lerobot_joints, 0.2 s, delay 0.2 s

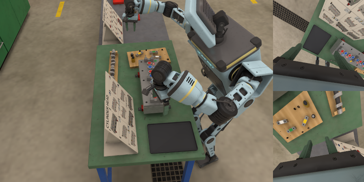R joints 112 89 -70 82 -92 105 -68, 392 -649 214, 0 0 -100, 87 -49 0, 45. L joints 130 32 -73 79 -83 116 -130, 549 212 338, 0 0 -100, 0 -100 0, 110. Torso joints 405. Base. Camera 895 897 1229, -22 -66 -72, -93 36 -4
{"right_j1.pos": 111.8, "right_j2.pos": 88.6, "right_j3.pos": -69.8, "right_j4.pos": 82.2, "right_j5.pos": -92.5, "right_j6.pos": 105.0, "right_j7.pos": -67.7, "right_grip.pos": 41, "left_j1.pos": 129.5, "left_j2.pos": 32.3, "left_j3.pos": -72.5, "left_j4.pos": 79.5, "left_j5.pos": -83.0, "left_j6.pos": 115.6, "left_j7.pos": -129.5, "left_grip.pos": 100, "t1.pos": 404.6, "forward.pos": 0.0, "left.pos": 0.0, "turn_left.pos": 0.0}

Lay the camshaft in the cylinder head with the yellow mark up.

{"right_j1.pos": 111.3, "right_j2.pos": 82.7, "right_j3.pos": -69.0, "right_j4.pos": 82.5, "right_j5.pos": -93.0, "right_j6.pos": 105.3, "right_j7.pos": -62.0, "right_grip.pos": 41, "left_j1.pos": 129.5, "left_j2.pos": 32.2, "left_j3.pos": -72.5, "left_j4.pos": 79.4, "left_j5.pos": -83.1, "left_j6.pos": 115.5, "left_j7.pos": -129.6, "left_grip.pos": 100, "t1.pos": 404.6, "forward.pos": 0.1, "left.pos": -0.1, "turn_left.pos": 0.0}
